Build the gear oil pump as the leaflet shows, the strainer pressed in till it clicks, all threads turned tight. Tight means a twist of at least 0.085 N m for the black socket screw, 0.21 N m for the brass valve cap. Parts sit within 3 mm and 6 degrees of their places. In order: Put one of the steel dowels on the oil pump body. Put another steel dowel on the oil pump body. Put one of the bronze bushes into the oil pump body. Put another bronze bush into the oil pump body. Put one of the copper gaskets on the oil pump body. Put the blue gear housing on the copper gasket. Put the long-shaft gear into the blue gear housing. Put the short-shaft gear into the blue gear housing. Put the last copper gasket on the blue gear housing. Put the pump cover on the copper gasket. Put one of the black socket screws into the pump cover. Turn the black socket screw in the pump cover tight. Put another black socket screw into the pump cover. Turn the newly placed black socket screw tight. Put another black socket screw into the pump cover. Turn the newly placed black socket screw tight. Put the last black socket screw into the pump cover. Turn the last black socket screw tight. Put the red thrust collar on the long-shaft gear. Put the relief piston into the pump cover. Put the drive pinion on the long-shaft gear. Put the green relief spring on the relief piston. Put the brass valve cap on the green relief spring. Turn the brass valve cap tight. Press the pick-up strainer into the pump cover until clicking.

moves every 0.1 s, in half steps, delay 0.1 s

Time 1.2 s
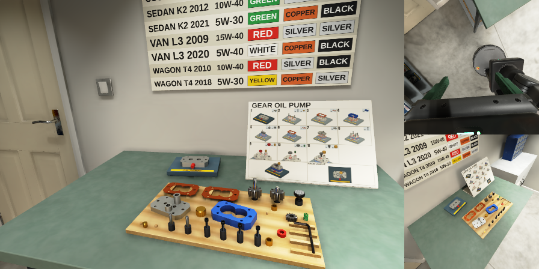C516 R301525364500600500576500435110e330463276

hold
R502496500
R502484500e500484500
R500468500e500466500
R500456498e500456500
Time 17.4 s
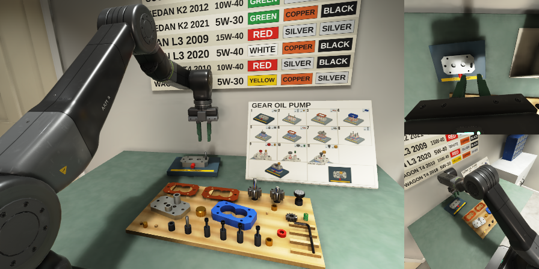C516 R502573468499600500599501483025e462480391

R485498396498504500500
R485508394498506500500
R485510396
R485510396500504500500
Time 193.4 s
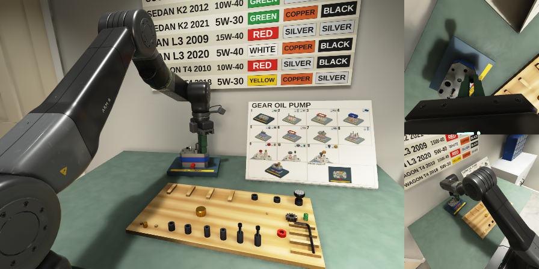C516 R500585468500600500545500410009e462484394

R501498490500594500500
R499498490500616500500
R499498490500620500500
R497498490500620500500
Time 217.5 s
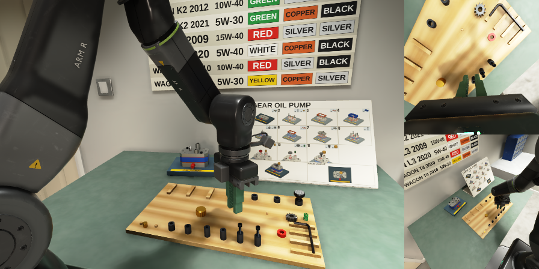C516 R518587370500600501548501412015e474450347

R502506478
R499500492500496498500
R498498500
hold
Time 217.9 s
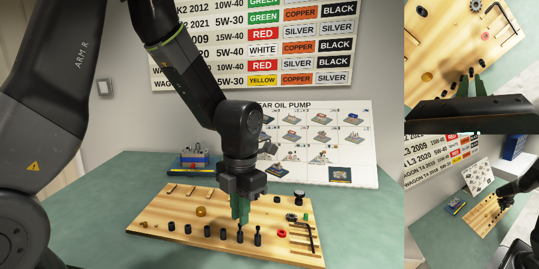C516 R520588364500600500557500418015e476450345

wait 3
R498500500
hold
hold
R498498500
hold
R498506500500500500509
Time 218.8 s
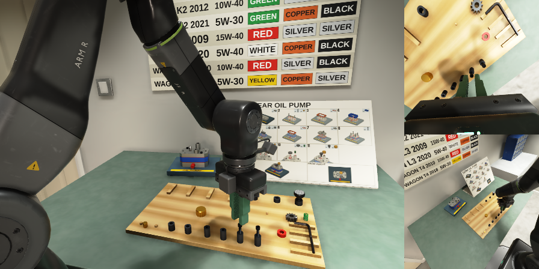C516 R519588365500600500557500418015e476450345

R498520500
R500522500500502500500
hold
R498500498500500500500
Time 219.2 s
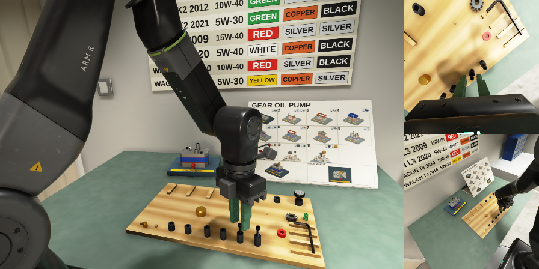C516 R520592365500600500556500417024e478452347

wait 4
R498500500500500500477
hold
hold
hold
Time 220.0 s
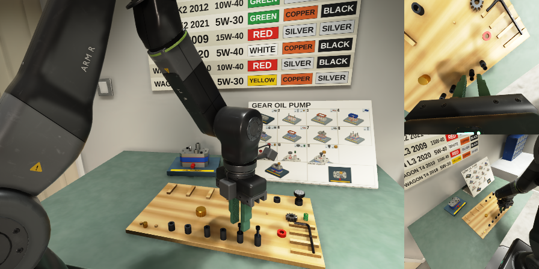C516 R520592365500600500557500417024e478452348

hold
hold
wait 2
R498474498
R498448500
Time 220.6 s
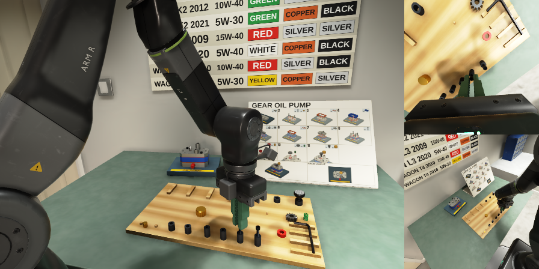C516 R520592365500600500557500417009e478452348

R496422504500498500500
R493408513500492500500
R484412537500480500500
R473430564500468500500
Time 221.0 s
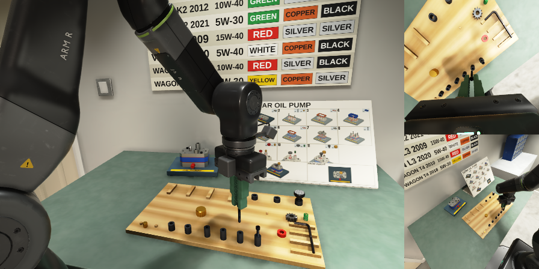C516 R519577366500600500559500419009e469445339

R467456587500460500500
R463478599500454500500
R461492602500450502500
R461494602502450502500
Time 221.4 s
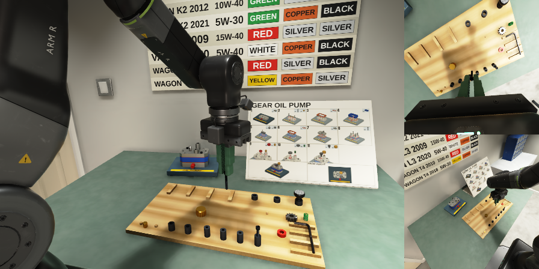C516 R513566383500600500579499439009e461444341

R461494602502452500500
R461494600502452500500
R461494600502450500500
R463494601500450500500
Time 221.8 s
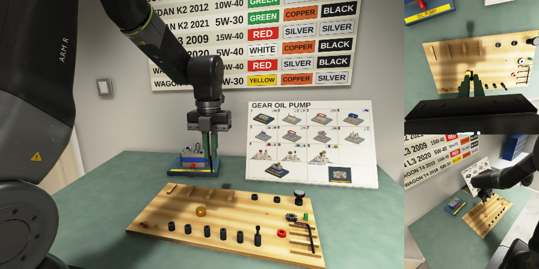C516 R505565406500600500596500472009e459447351

R463494603500450500500
R461494602502450500500
R461492600502452500500
R461492599502452500500
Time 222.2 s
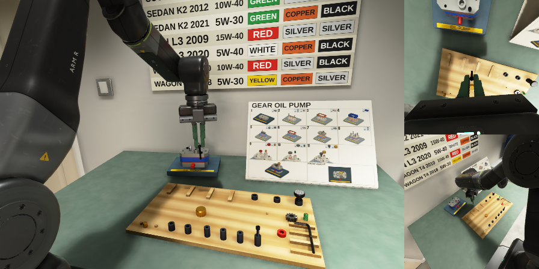C516 R497564428500600499600500510009e456453363

R461494600502450500500
R461494600502450500500
R463494601500452500500
R464500597500454500500
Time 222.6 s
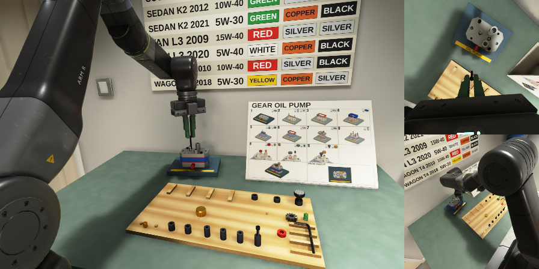C516 R488563451500600500589500545009e453462376

R469524581502460502500
R478548560502470502500
R487552531502484500500
R495540510
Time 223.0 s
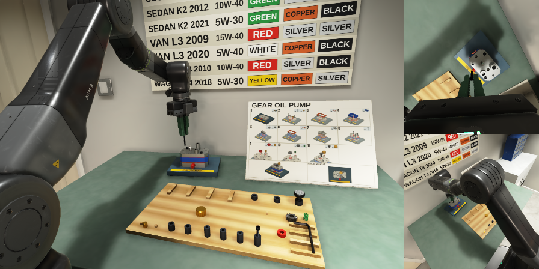C516 R482568469499600499572501570009e451474389

R500520498
R500506496500500500500
R500500498
hold
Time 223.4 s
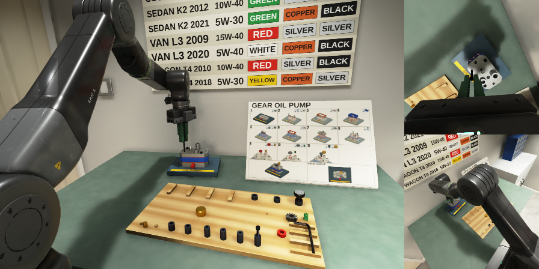C516 R481574470500600500570500571009e451476391

R500500498
R500506496
R500514496
R500520496
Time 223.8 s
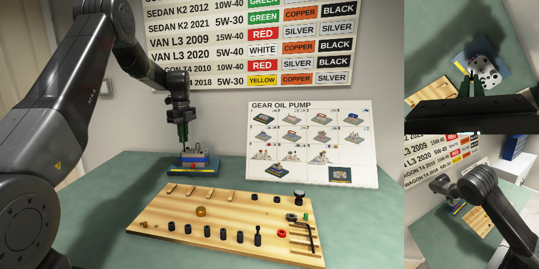C516 R481574470500600500570500571009e451477391

R500524498502500500500
R500528498
R500530498
R500528498
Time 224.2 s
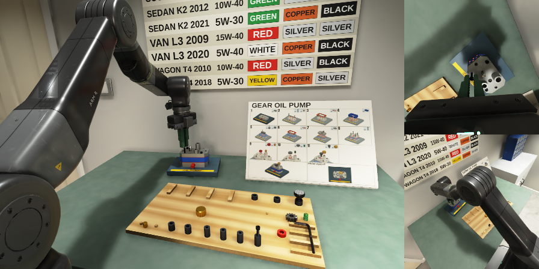C516 R481580470500600500570500571009e451479393

R500522498
hold
R500500498
hold
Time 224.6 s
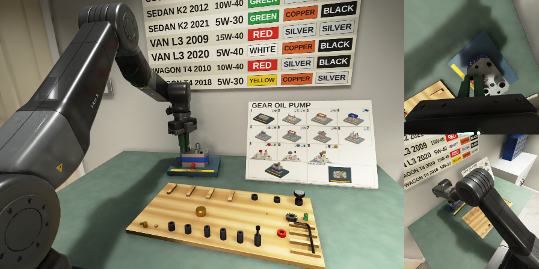C516 R481584470500600500570500571009e452481394

hold
R500500498500542500500
R500500500500586500500
R502500500500602500500
R502500500500604500500
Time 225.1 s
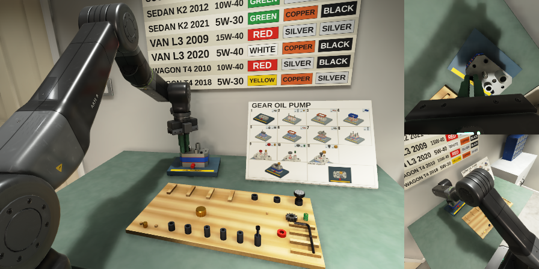C516 R481584470500600500589500546009e452481394

R502500500500604500500
R502500500500604500500
R502500500500604500500
R502500498500604500500
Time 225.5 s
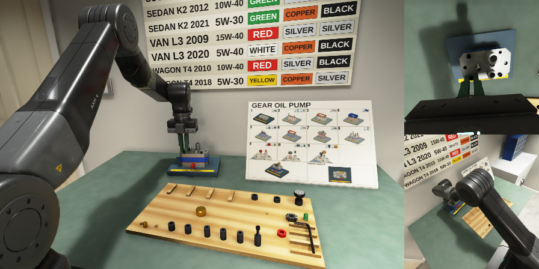C516 R481585470499600500596501471009e452481394

R502500498500604498500
R504500498500604498500
R504500498500604500500
R504500498500606500500
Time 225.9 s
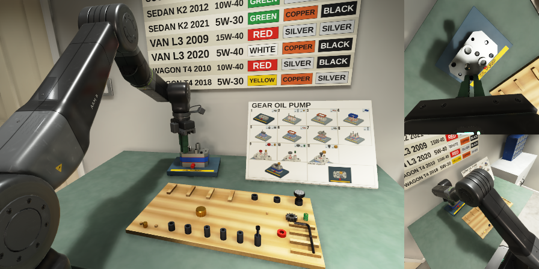C516 R481585470500600500548500412008e452481394

R504500498500606500500
R504500498500604498500
R502500498500604498500
R502500496500604498500
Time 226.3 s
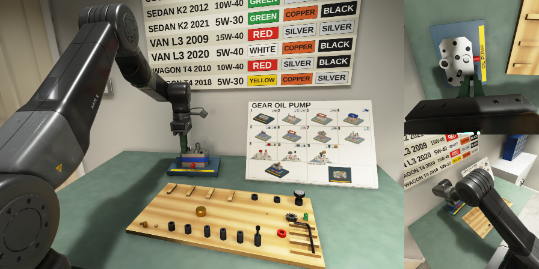C516 R481585470499600500473500404008e452481394

R502500496500604500500
R502500496500604500500
R502500496500604500500
R502500496498598500500
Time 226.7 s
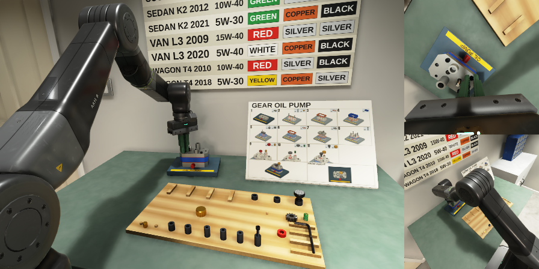C516 R481585470499600500413500451008e452481394

R502500496498562500500
hold
R502500496500504498500
hold
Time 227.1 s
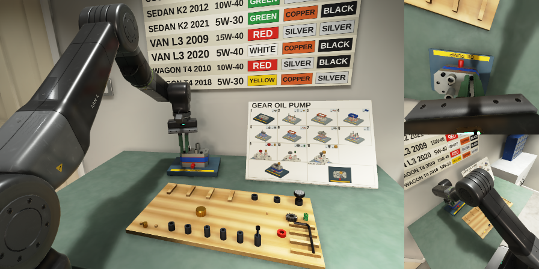C516 R481585470499600500400499495008e452481394

hold
R502500496500498500510
R502500496500498500506
hold
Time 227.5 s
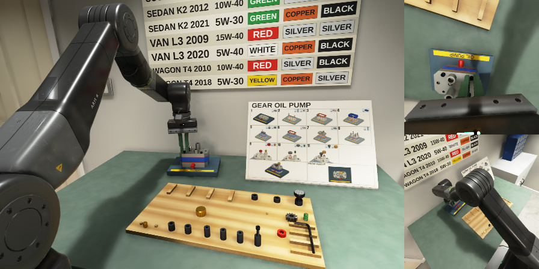C516 R481585470499600501400500495009e452481394

hold
R500498498500492500500
R498498498500454500500
R500498498500412500500
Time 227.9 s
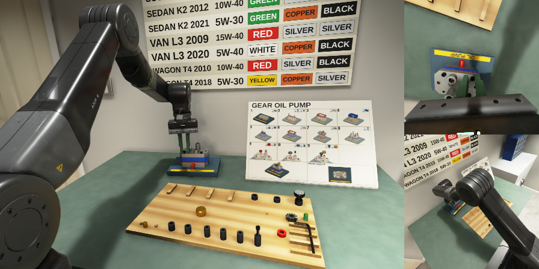C516 R482585470500600500401500489014e452481394

R500498498500392500500
R500498498500390500500
R500498498502390500500
R498498500502388500500
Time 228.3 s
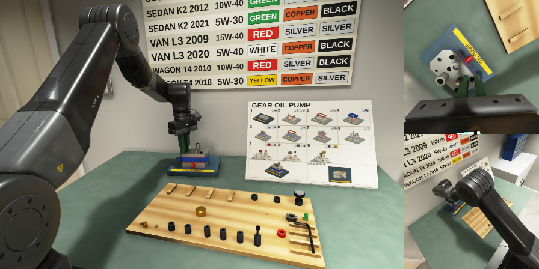C516 R482585470500600500438500421014e452481394

R500498498500388500500
R500498498500388500500
R500498498500390500500
R498498498500390500500
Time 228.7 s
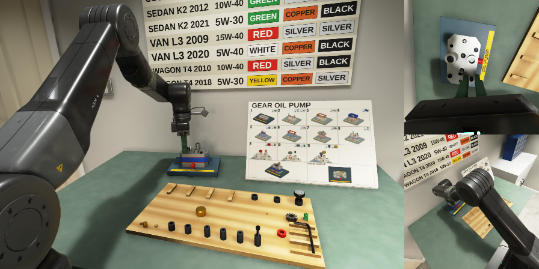C516 R482585470500600500517500401014e452481394

R498498498500388500500
R500500498502388500500
R500500498502390500500
R500498498500390500500
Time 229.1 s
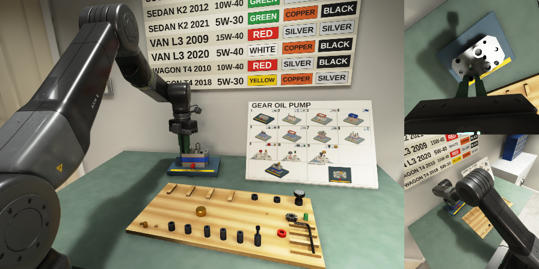C516 R482585470500600500584501446014e452481394

R498498498500388500500
R498498498500388500500
R500498498500390500500
R500498498502390500500
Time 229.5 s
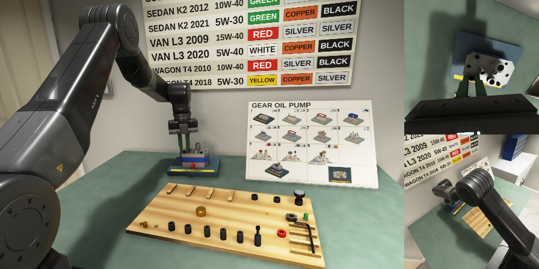C516 R482585470499600500596501526014e452481394

R500500498502388500500
R500498498500388498500
R500498498500388498500
R498498498500390500500
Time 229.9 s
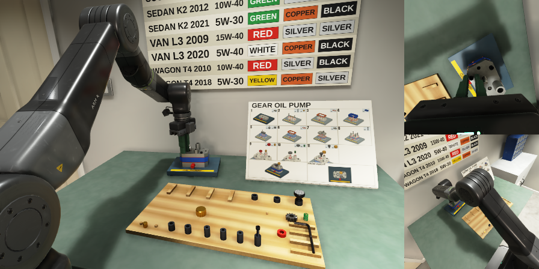C516 R482585470500600500545500589014e452481394

R500498498500390500500
R500498498502396500500
R500498498502434500500
hold
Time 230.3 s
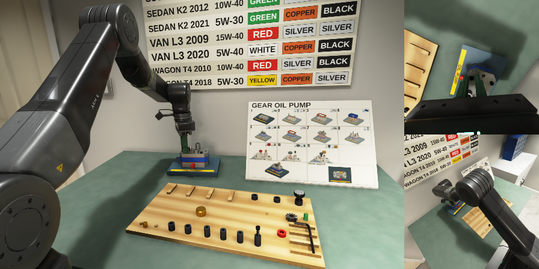C516 R482585470500600500470500596014e452481394

hold
R498500498500500500500
hold
R500498498500500500486
hold
R500498498
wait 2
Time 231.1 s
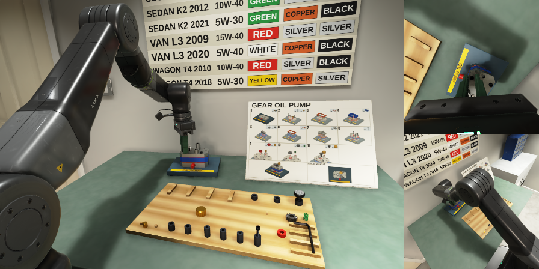C516 R482585470500600500466500594014e452481394

hold
hold
hold
R500498498500508500500
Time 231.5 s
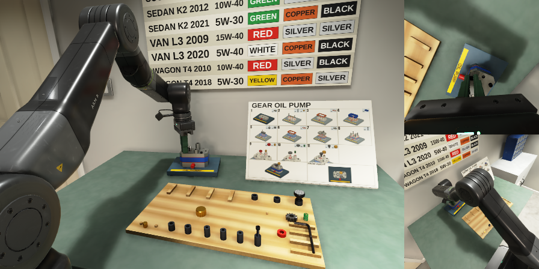C516 R482585470500600500466500594008e452481394

R500498498500546500500
R500498498500588500500
R500498498500608500500
R500498498500610500500
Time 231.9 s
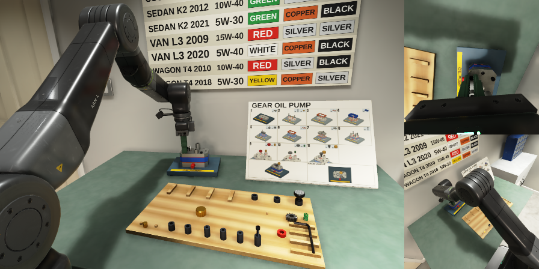C516 R482585470500600500510500599008e452481394

R500498498500610500500
R500498498500612500500
R500498500500612500500
R500498500500610500500
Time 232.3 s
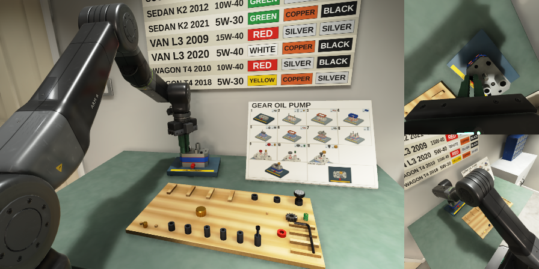C516 R481585470500600500580500559008e452481394

R500498500500610500500
R502498500500612500500
R502498500500612500500
R502498500502612500500
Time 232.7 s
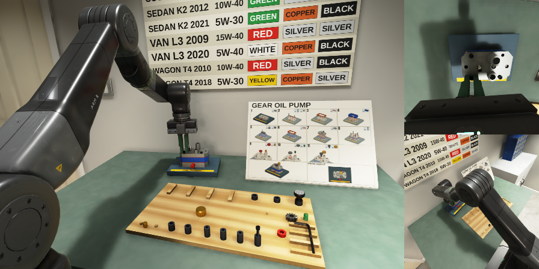C516 R481585470500600499598500480008e452481394

R502498500502612500500
R502498500500610500500
R504498500500610500500
R504498498500612498500
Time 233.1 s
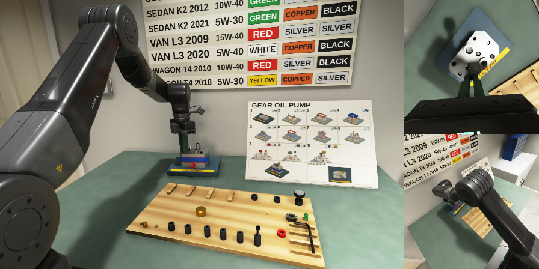C516 R481585470499600500552500414008e452481394

R504498498500612498500
R504498498500612498500
R504498498500612500500
R504498498500610500500
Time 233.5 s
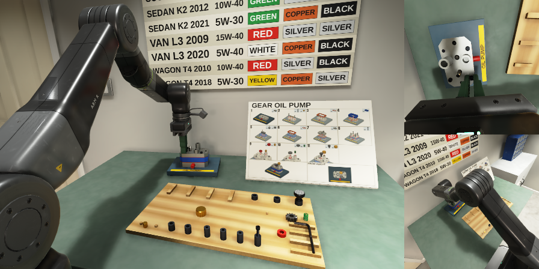C516 R481585470499600500471500404008e452481394

R504498496500610498500
R504498496500612498500
R504498496498612500500
R502498496498604500500
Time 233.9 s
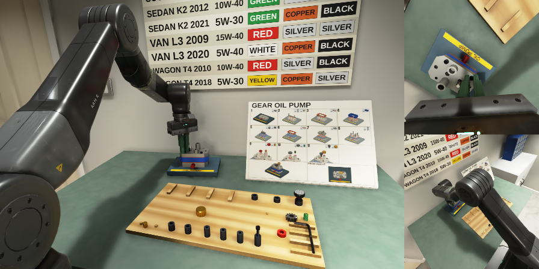C516 R481585470499600501410500457008e452481394

R502498496500564498500
R502498496500522498500
hold
hold
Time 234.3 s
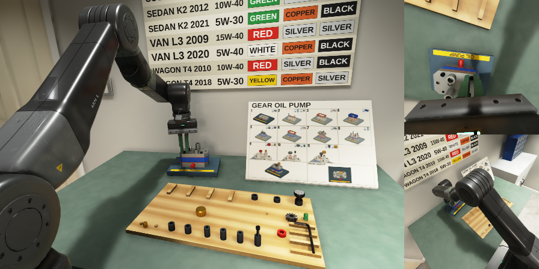C516 R481585470500600501400500495008e452481394

R502498496500500500510
R502498496500500500506
hold
hold
hold
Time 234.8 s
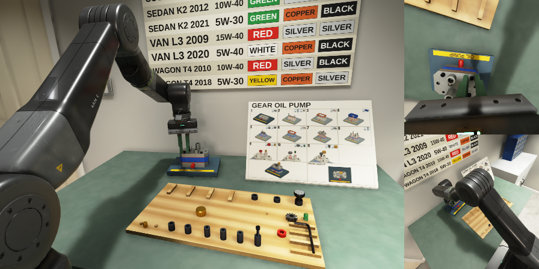C516 R482585470500600501400500496018e452481394

hold
R498500498500474500500
R500500498500430500500
R500498498500400500500
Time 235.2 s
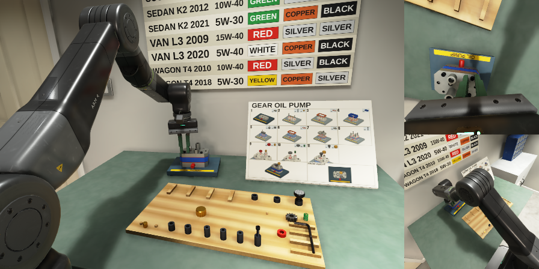C516 R482585470500600501401500488014e452481394

R500498498500390500500
R498498498500388500500
R498498498500388500500
R500498498502390500500
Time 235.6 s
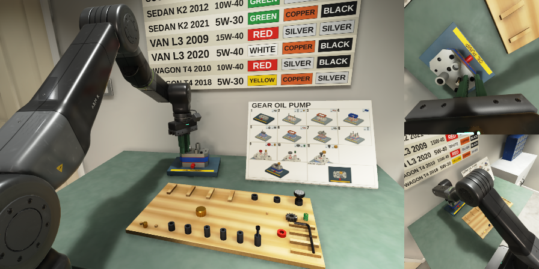C516 R482585470500600500438500421014e452481395

R500498498502390500500
R500498498500388500500
R500498498500388500500
R500498498500390500500
